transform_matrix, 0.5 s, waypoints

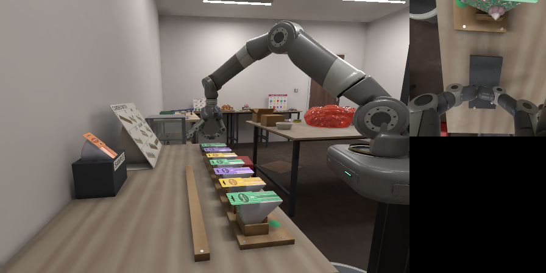R 616 -350 857, 2 0 -100, 95 31 2, 0, tips 0 -13 158, 30 123 159, 0 8 160, -30 123 159. Base. Camera 453 682 1071, 18 -96 -19, -98 -18 -1
matrix: -0.312 0.950 0.017 0.616 0.950 0.312 0.004 -0.350 -0.002 0.018 -1.000 0.857; gripper: 0.000; thumb: 0.000 -0.013 0.158; index: 0.030 0.123 0.159; middle: 0.000 0.008 0.160; ring: -0.030 0.123 0.159
base: 0.000 0.000 0.000

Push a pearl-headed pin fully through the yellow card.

matrix: -0.313 0.950 0.016 0.591 0.950 0.313 0.004 -0.257 -0.001 0.016 -1.000 0.907; index: 0.030 0.114 0.166; middle: 0.000 0.005 0.158; ring: -0.030 0.113 0.166
